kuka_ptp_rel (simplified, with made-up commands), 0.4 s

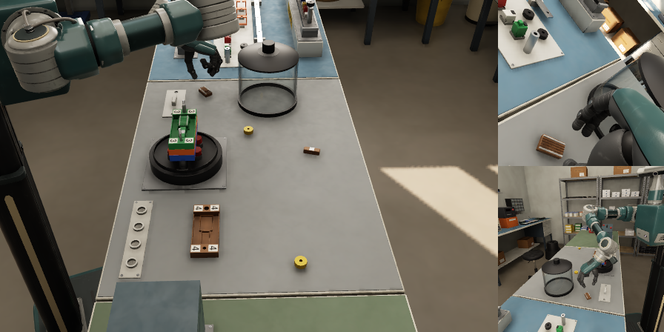R joints 94 -2 -112 101 -128 76 -71, 462 181 77, 0 -1 -100, 100 9 0, 35, tips 15 22 124, 23 72 125, 6 72 125, -10 40 66, -21 39 60. Torso joints 737. Base. Camera 106 -1089 832, 28 71 -65, 93 -37 0

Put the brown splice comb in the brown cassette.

PTP_REL {A1 -2.62, A2 0.34, A3 -0.25, A4 -2.07, A5 -2.99, A6 -4.03, A7 -5.42}
SET_torso({t1 -1.5})
